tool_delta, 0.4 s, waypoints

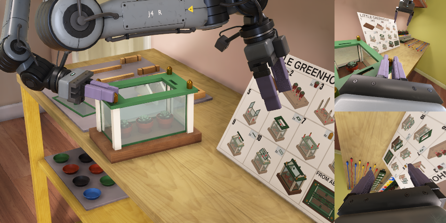R 228 427 1012, 35 92 -15, 39 0 92, 94. L -138 511 1215, 93 13 -34, -34 0 -94, 14. Base. Camera 688, 0 42 91, 100 0 0

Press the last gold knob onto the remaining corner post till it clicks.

R500499501500501499500 L492498500500499499486 B500500500
